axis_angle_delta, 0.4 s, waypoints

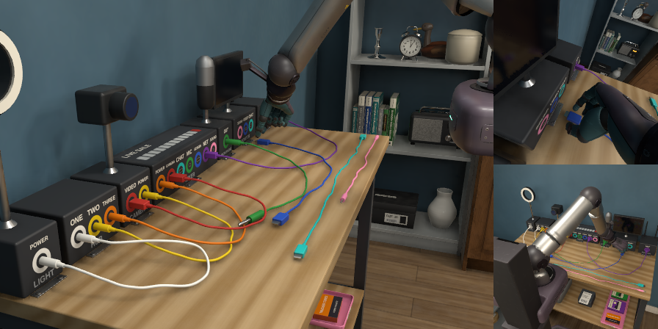R 620 -275 840, 39 0 -92, -1 -100 0, 14, tips 15 26 124, 15 68 126, 6 43 74, -10 40 66, -22 39 59. Base. Camera 184 998 1196, 33 -89 -32, -94 -35 0

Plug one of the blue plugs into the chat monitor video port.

position: -0.7 -0.1 1.7; gripper: 1.4; thumb: 0.0 0.0 0.0; index: 0.0 0.0 0.0; middle: 0.0 0.0 0.0; ring: 0.0 0.0 0.0; little: 0.0 0.0 0.0
base: 0.0 0.0 0.0
